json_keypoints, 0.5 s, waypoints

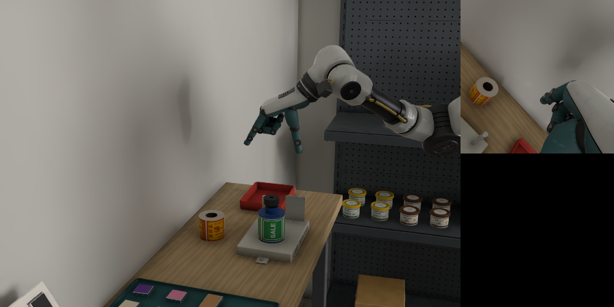R 506 -465 196, 11 -11 -99, 94 -32 14, 72, tips 15 -12 123, 15 106 124, 6 44 75, -10 40 66, -21 39 60. Base. Camera 861 738 589, -20 -93 -31, -98 21 -2
{"arm": {"points": [492.5, -451.9, 314.2, 463.2, -450.2, 189.1, 549.3, -479.6, 202.3], "thumb": [15.1, -12.3, 123.0], "index": [15.4, 105.5, 123.8], "middle": [5.9, 43.7, 74.7], "ring": [-9.7, 40.3, 66.4], "little": [-21.0, 38.9, 60.0]}, "base": [0.0, 0.0, 0.000]}

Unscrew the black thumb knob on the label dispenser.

{"arm": {"points": [543.5, -354.9, 325.3, 499.1, -344.8, 205.4, 587.6, -365.9, 205.3], "thumb": [14.9, -12.0, 123.1], "index": [15.6, 105.6, 124.2], "middle": [6.0, 43.7, 74.6], "ring": [-9.8, 40.3, 66.2], "little": [-20.9, 39.0, 60.1]}, "base": [0.2, -0.1, 0.000]}
